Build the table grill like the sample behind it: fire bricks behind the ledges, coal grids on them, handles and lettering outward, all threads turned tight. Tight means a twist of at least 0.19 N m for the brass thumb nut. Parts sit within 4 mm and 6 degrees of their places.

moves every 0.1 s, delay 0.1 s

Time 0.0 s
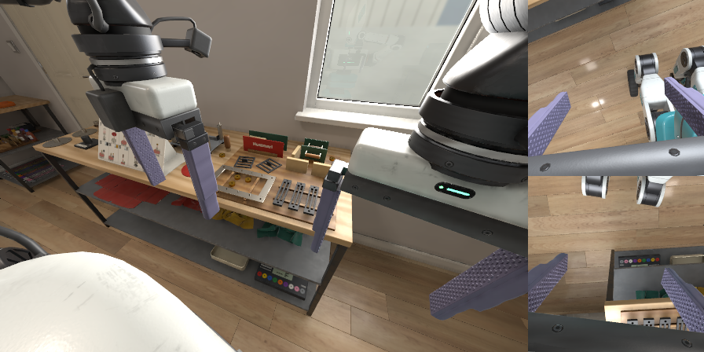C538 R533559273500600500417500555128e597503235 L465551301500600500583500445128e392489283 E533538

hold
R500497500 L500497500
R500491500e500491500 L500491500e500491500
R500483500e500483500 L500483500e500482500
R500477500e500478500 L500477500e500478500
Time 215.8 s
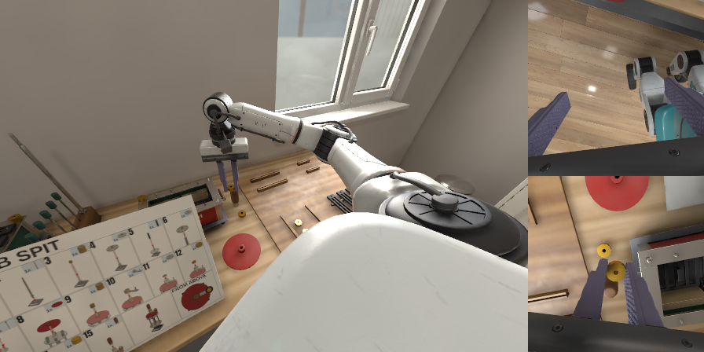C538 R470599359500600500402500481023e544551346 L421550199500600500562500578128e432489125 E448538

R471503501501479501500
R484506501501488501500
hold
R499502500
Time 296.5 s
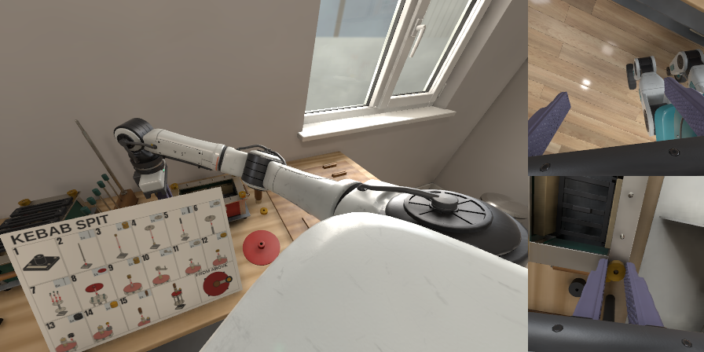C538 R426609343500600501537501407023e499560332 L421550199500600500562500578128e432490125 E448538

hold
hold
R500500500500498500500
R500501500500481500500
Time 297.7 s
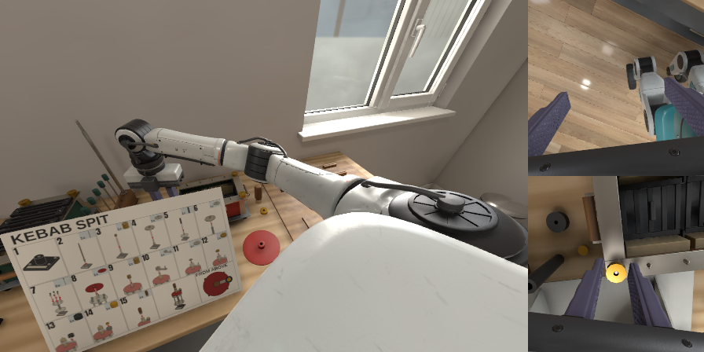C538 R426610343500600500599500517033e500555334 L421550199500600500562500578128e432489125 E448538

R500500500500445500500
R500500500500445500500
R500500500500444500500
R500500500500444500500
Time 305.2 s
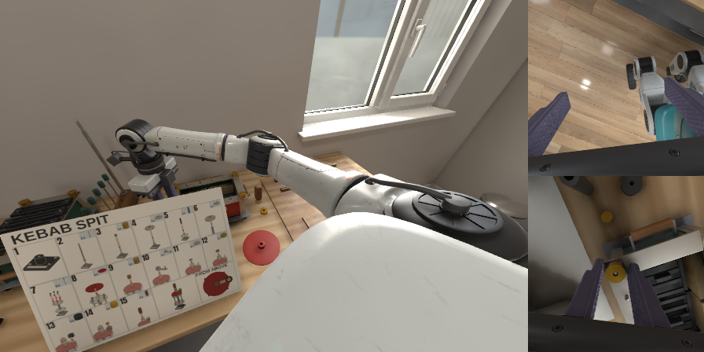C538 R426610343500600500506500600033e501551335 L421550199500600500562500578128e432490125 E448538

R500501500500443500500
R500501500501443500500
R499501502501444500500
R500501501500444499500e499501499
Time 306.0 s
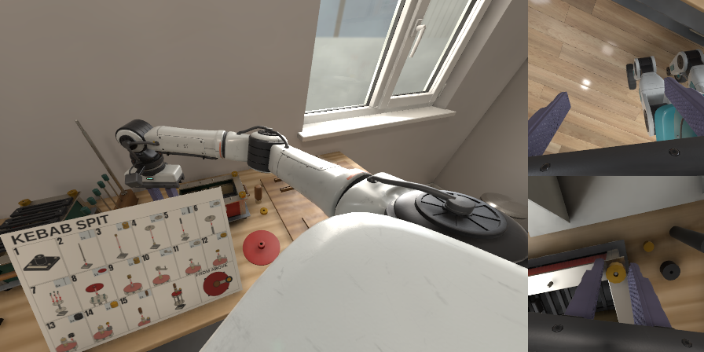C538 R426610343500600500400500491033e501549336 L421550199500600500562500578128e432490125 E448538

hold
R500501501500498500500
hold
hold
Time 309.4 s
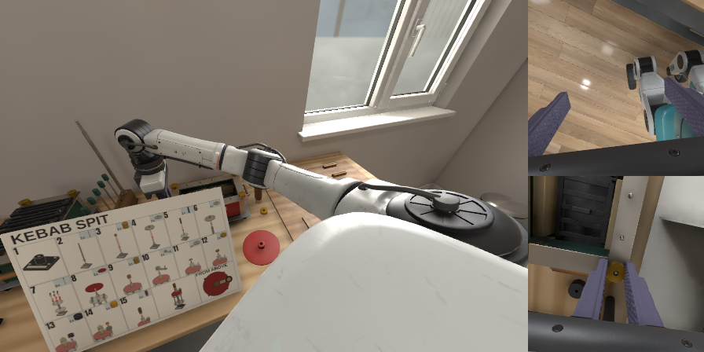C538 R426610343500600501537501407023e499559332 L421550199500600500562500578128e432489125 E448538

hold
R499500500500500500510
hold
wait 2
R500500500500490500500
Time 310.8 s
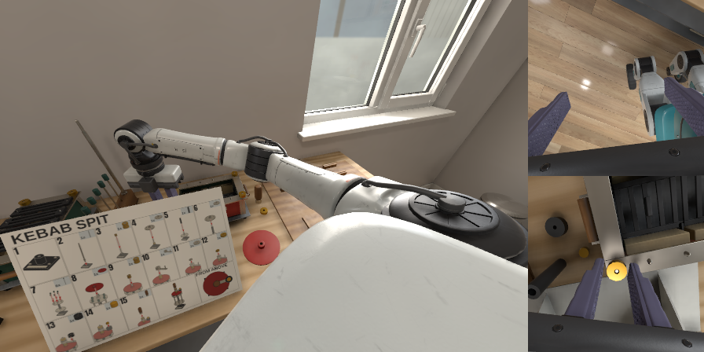C538 R426610342500600501600500508033e500555334 L421550199500600500562500578128e432490125 E448538

R501502502500444500500
R501502501500449500500
R501502502500464500500
R501502500500476500500
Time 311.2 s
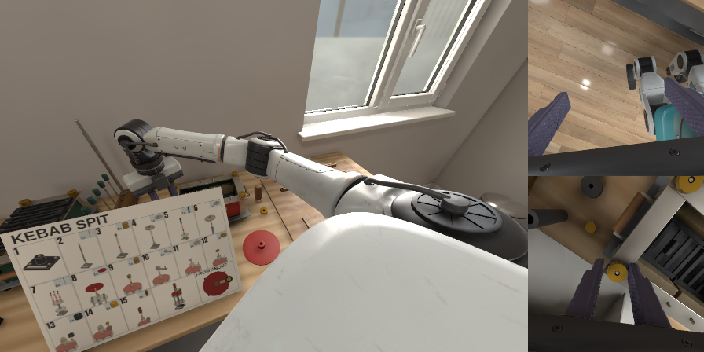C538 R426610343500600501562500579033e500552335 L421550199500600500562500578128e432489125 E448538

R501502500500481500500
R500502500500481500500
R500502500500481499500
R500502500500476500500
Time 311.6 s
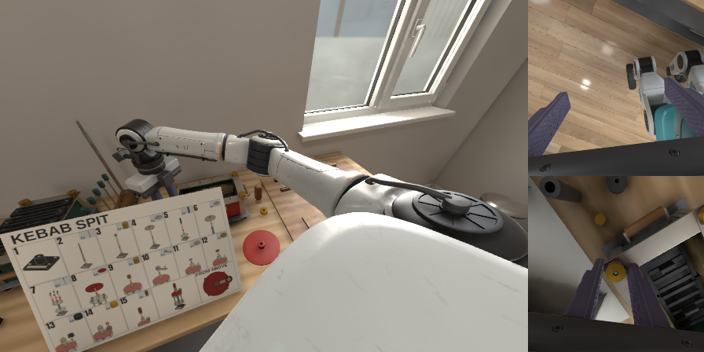C538 R426610343499600501529500596033e501551336 L421550199500600500562500578128e432489125 E448538

R500502499500461500500
R501502499500449499500
R501502500501444499500
R501502500501443499500
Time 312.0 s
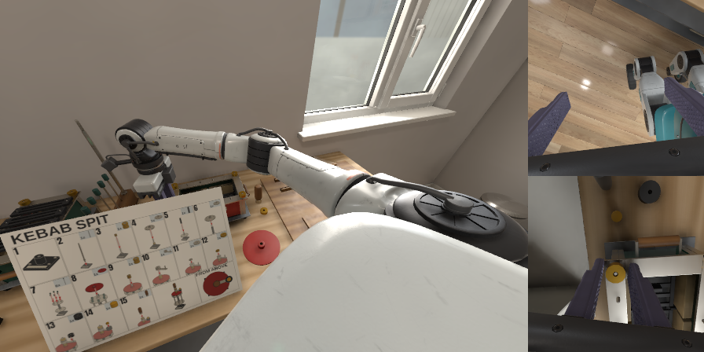C538 R426610343499600500478500598033e501550336 L421550199500600500562500578128e432489125 E448538

R500502500500443500500
R498502502500444500500
R500502502500444499500
R500502502500443500500
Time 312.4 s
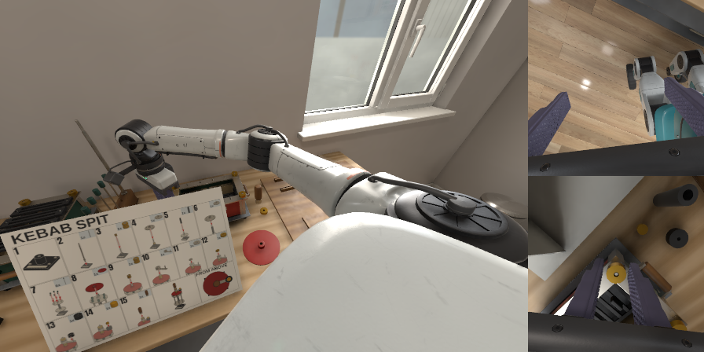C538 R426610343500600500412499547033e501548336 L421550199500600500562500578128e432490125 E448538

R500502502500443500500
R500502502501452500467
R499502500501474500500
hold
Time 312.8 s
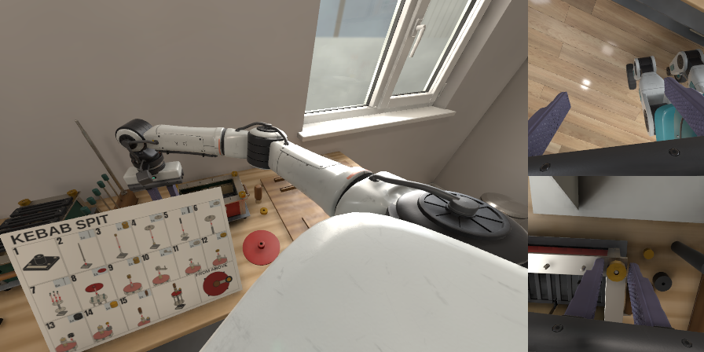C538 R426610343500600500405500469033e501547336 L421550199500600500562500578128e432489125 E448538

hold
R499502500500500501500
hold
R500502500500509501500
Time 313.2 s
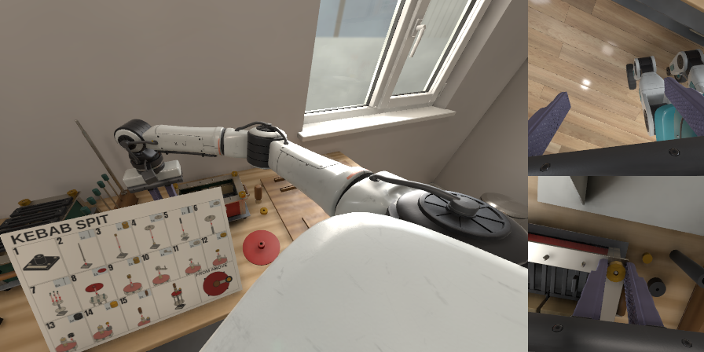C538 R426610343500600501407500463023e501547337 L421550199500600500562500578128e432489125 E448538

R500502500500532501500e500506500
R500502500499552501500
R499502500499559501500
R500502500500559501500
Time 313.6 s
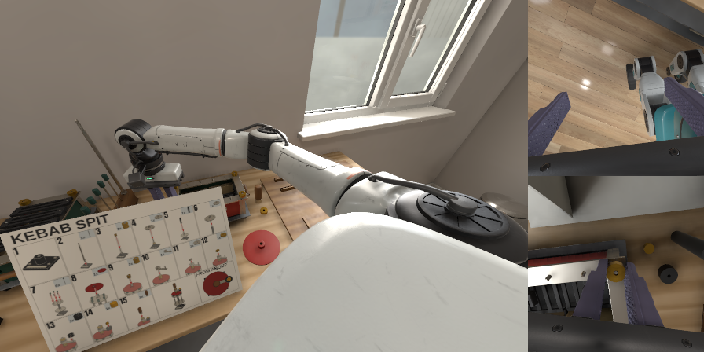C538 R426610343500600501400500504023e501548336 L421550199500600500562500578128e432489125 E448538

R500502500500559501500
R500502500500560501500
R500502500500560501500
R500503500500560501500
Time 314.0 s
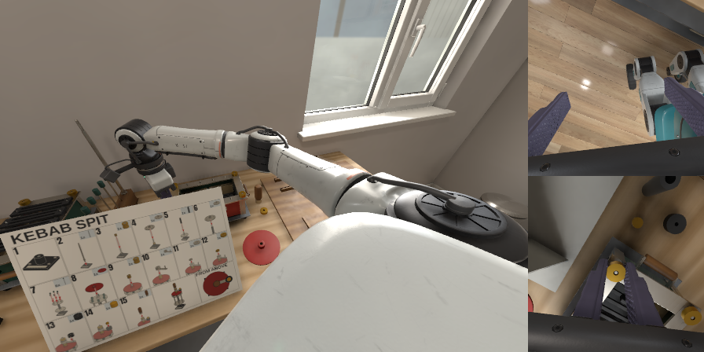C538 R426610343500600501440499580023e501549336 L421550199500600500562500578128e432489125 E448538

R500503500500560501500
R500503500500560501500
R500503500500560500500e499509497
R500503500499560500500
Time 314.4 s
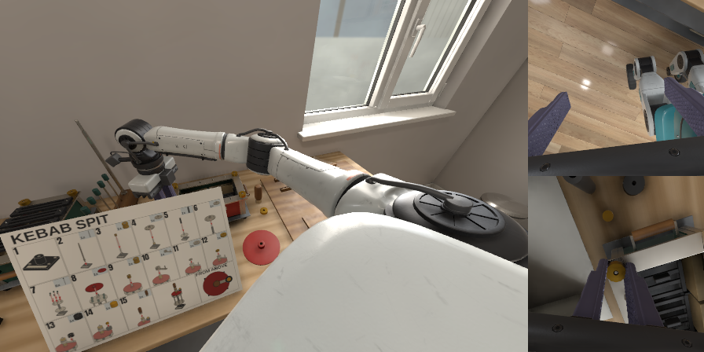C538 R426610343500600501535499594023e500552335 L421550199500600500562500578128e432489125 E448538

R500503500500560501500
R500503500500550500500
R500503500500528500500
hold
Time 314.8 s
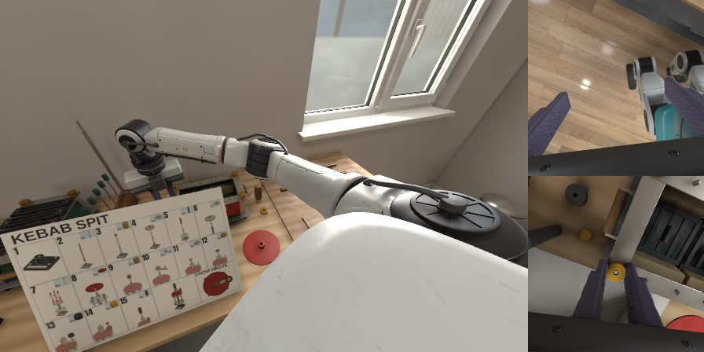C538 R426610343500600501588500548023e500554335 L421550199500600500562500578128e432490125 E448538

hold
R500503500500509500500
R500503500500517500500
R500503500500520500500
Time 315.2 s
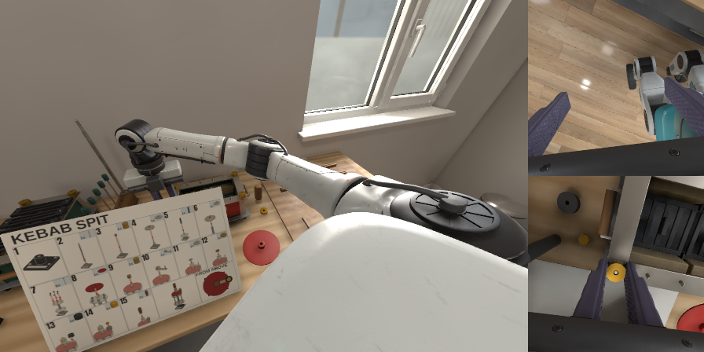C538 R426610343500600501593500537023e500554335 L421550199500600500562500578128e432490125 E448538

R500503500500520500500
R500503500500520500500
R500503500500520500500
R500503500500521500500
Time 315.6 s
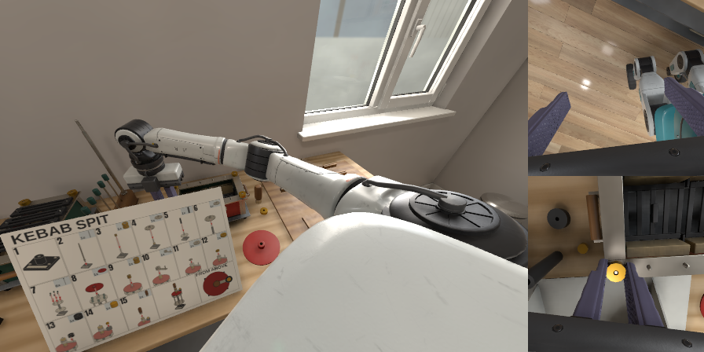C538 R426610343500600501600500509023e500555334 L421550199500600500562500578128e432490125 E448538

R500503500500520501500
R500503500500515501500
R500503500500511500500
R500500500500500500500
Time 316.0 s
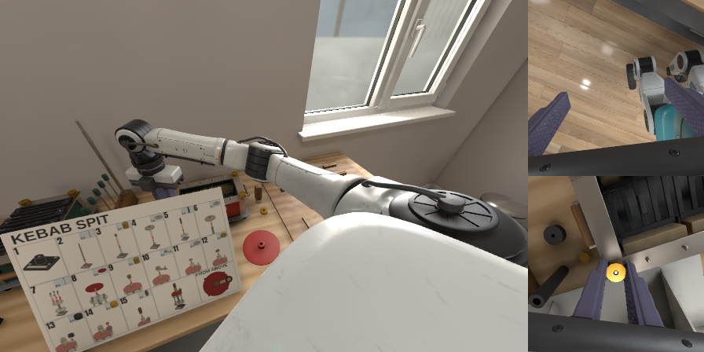C538 R426610343500600501599500484023e500555334 L421550199500600500562500578128e432490125 E448538

hold
hold
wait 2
R500500500500501500500
R500500500500508500500
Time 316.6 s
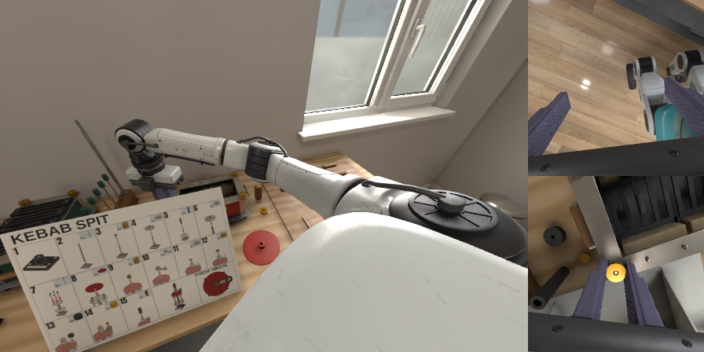C538 R426610343500600501599500484023e500555334 L421550199500600500562500578128e432489125 E448538

R500500500500514500500
R500500500500511500500
hold
hold
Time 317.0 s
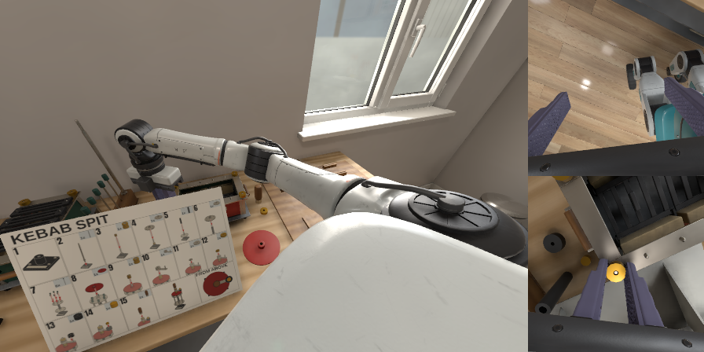C538 R426610343500600501596500473023e500555334 L421550199500600500562500578128e432489125 E448538

R500500500500502500511
hold
hold
hold
hold
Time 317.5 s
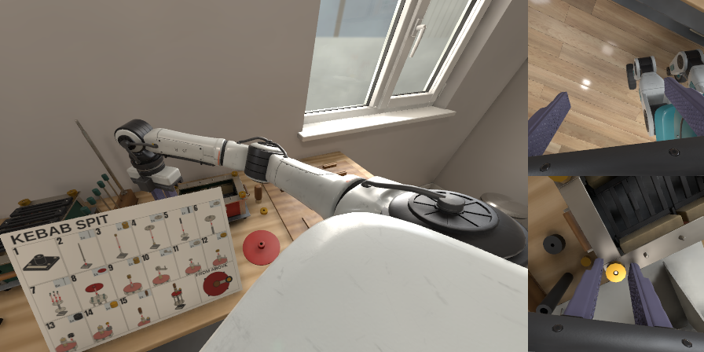C538 R426610343500600501596500471034e500555334 L421550199500600500562500578128e432489125 E448538

R500495500
R500489500
R502477501
R507468503499499500509e504483506
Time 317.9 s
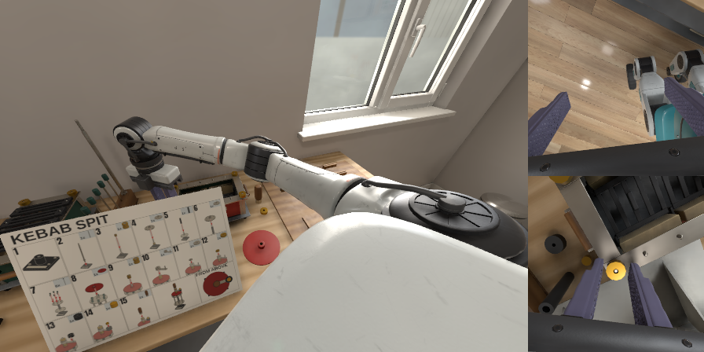C538 R426608343500600501596500471034e500554334 L421550199500600500562500578128e432489125 E448538

R518472509499498500500e518478514
R531483515500497500500e532481520
R542493520499496500500e542489521
R547498522499496500500
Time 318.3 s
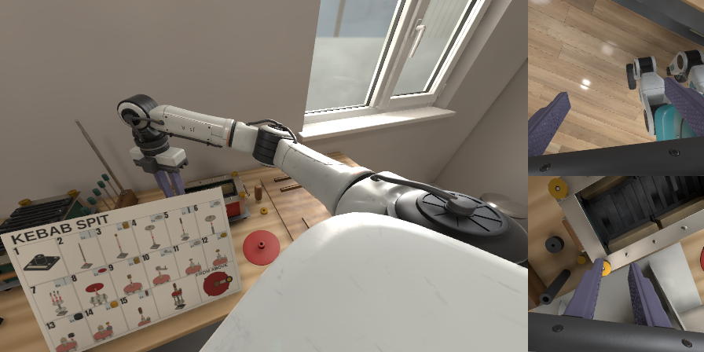C538 R437596348499600501597501474043e513546342 L421550199500600500562500578128e432489125 E448538

R549500522500496500500
R550502520500495499500
R551502514499495499500
R552503508499496499500
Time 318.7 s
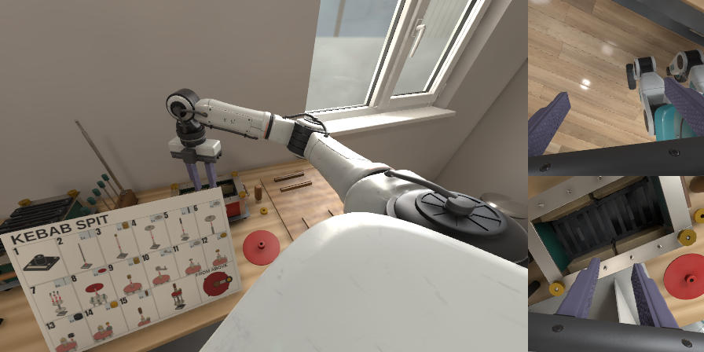C538 R456596356499600501598501480043e529546346 L421550199500600500562500578128e432490125 E448538

R553504505500496499500
R553504503500495500500
R553504502499495500500
R554504501499496499500
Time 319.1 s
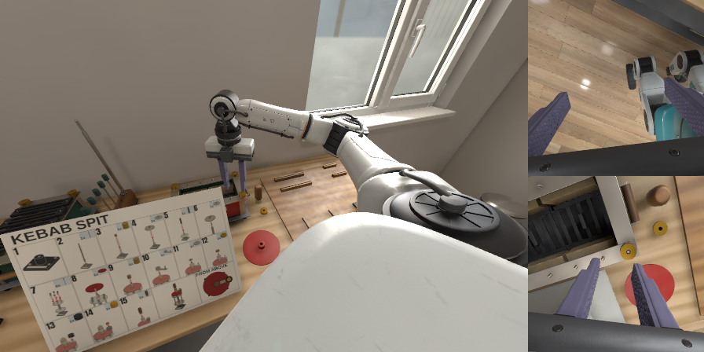C538 R479598358499600501599501487043e552546346 L421550199500600500562500578128e432490125 E448538

R554504502500496499500
R554504502500495499500
R554504502499495499500
R553505502499496500500
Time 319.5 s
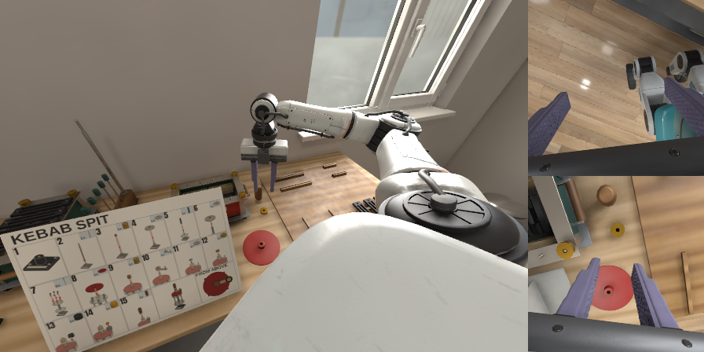C538 R503600359499600501600501494043e575542339 L421550199500600500562500578128e432490125 E448538

R553505502500496500500
R554504502500495499500
R554504502500495499500
R554504502499496500500
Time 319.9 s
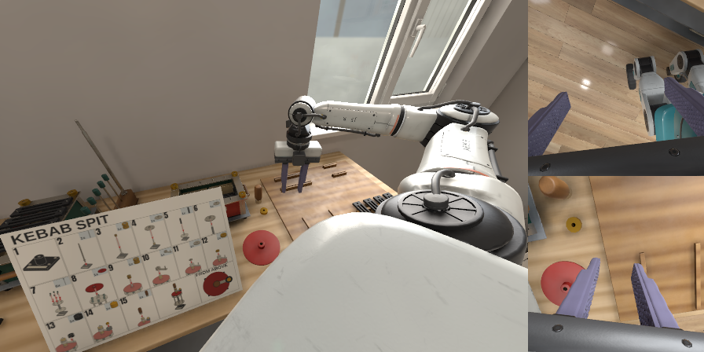C538 R527602360500600500600500501043e594532326 L421550199500600500562500578128e432490125 E448538

R554504502500496500500e525485465
R554504502500495500500e522488465
R553504502500495500500e518489467
R553504502500495499500e514492471
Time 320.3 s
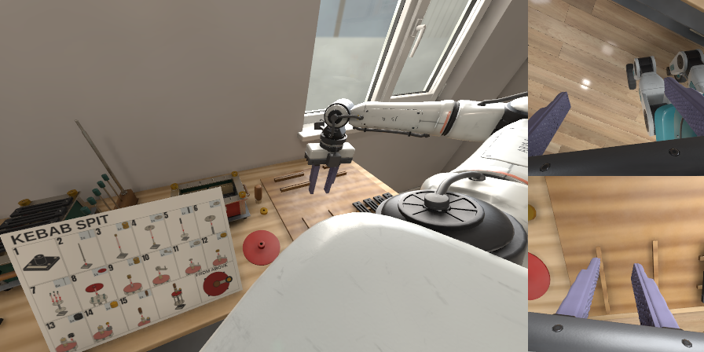C538 R550603360499600500600501508043e605525310 L421550199500600500562500578128e432490125 E448538

R554504503500495499500
R554504503500496499500
R554504502500496500500
R554504502500495500500e507501481
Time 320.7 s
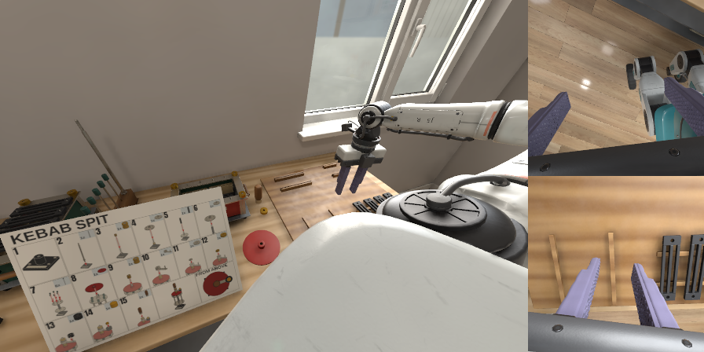C538 R574605361500600500599501515043e611521297 L421550199500600500562500578128e432489125 E448538

R553504502500495500500e506504485
R553504502500495499500e505504487
R554504502500495499500
R554504502500495499500
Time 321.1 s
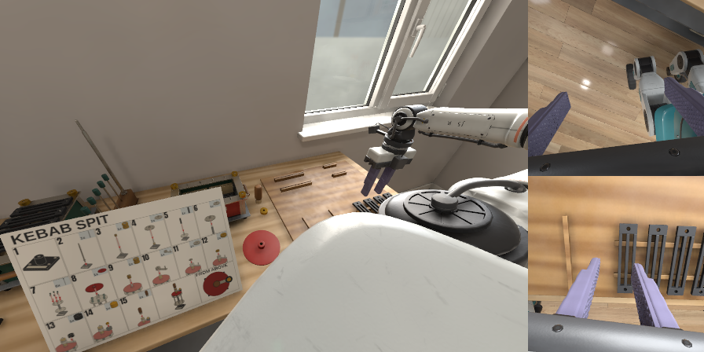C538 R598607361499600500598501522043e613523290 L421550199500600500562500578128e432490125 E448538

R553505503501496499500
R550507502501496499500
R540514502500496499500
R526524502e500516507
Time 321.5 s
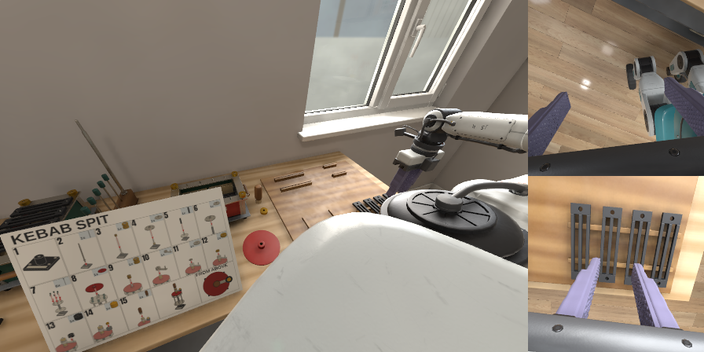C538 R624610362499600500596501529043e614526290 L421550199500600500562500578128e432490125 E448538

R512533501
R504538500
R500531501
R500521500
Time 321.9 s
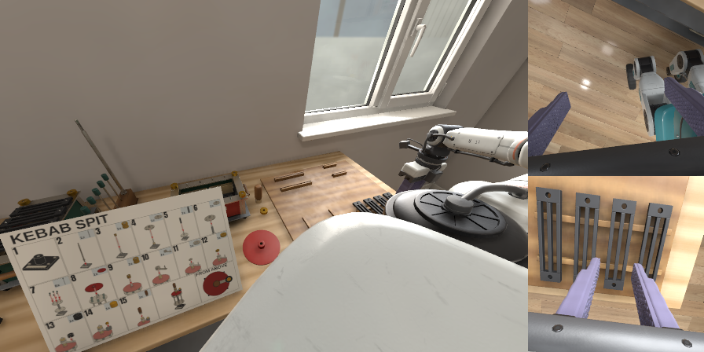C538 R629623362499600499595501530043e614532293 L421550199500600500562500578128e432489125 E448538

R500511500
hold
hold
hold
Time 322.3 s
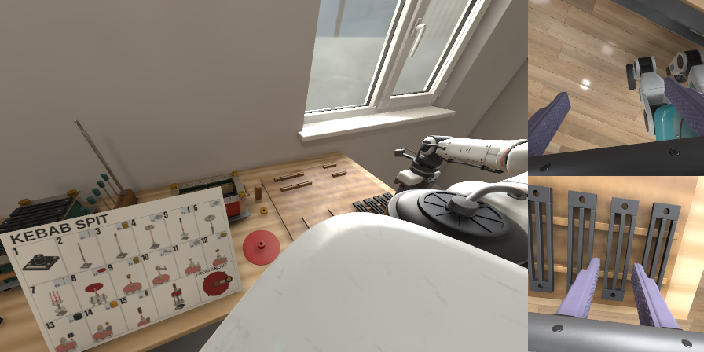C538 R629629362500600500595500530043e614534294 L421550199500600500562500578128e432489125 E448538

hold
R499498503500499500500
R498497506
R497498508500499500500
R498499509501499500500
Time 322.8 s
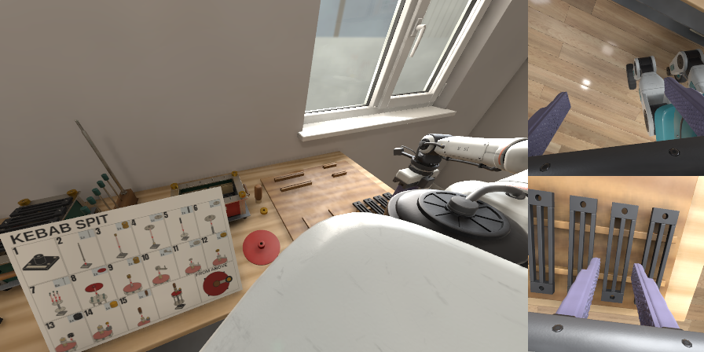C538 R628628364500600500595500531043e613534295 L421550199500600500562500578128e432489125 E448538

R499499506501499500500
hold
hold
hold
R500504500
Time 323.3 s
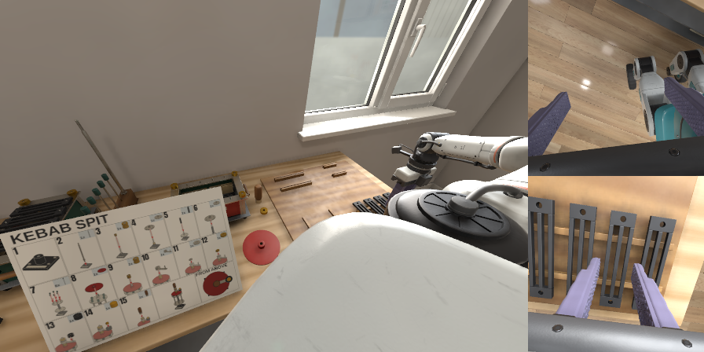C538 R628627366500600501595500532043e613534297 L421550199500600500562500578128e432489125 E448538

R500509500
R500513501499500500500
R500514501e499510504
R500511501e499508501
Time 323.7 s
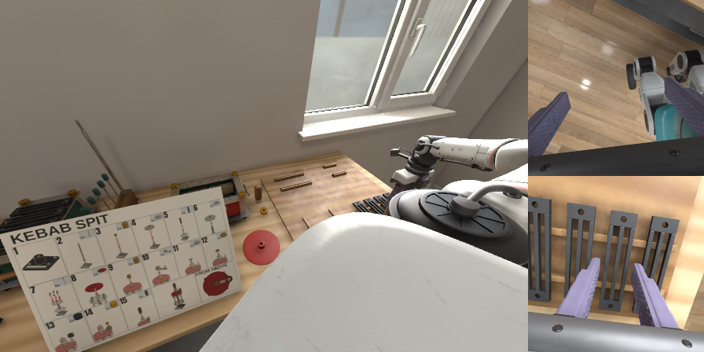C538 R628631366500600500595500532043e612535298 L421550199500600500562500578128e432489125 E448538

R500506500
hold
hold
R501500500500500500460
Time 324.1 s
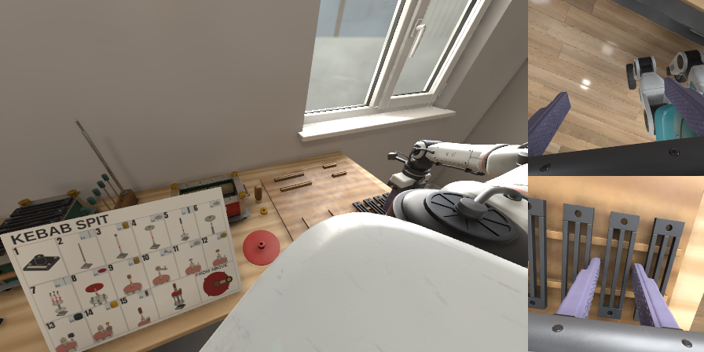C538 R628634366500600500595500532043e612538299 L421550199500600500562500578128e432490125 E448538

R501500499500500500460
R500500499500500500460
R500500500
R500500500500500500490
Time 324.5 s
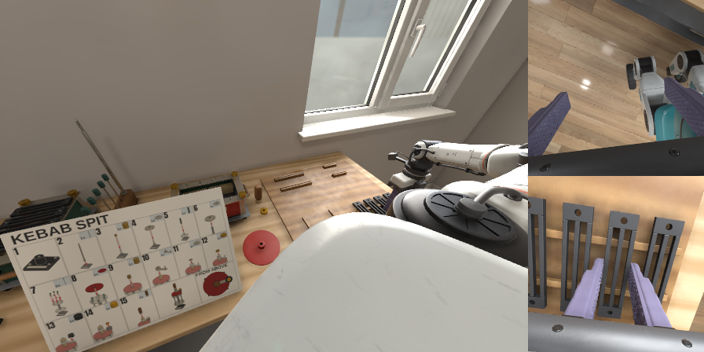C538 R628634366500600500595500532034e612538299 L421550199500600500562500578128e432490125 E448538

R500500500500500500490
R500500500500500500490
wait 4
R500495500
R500487500
R500473500
R499459500
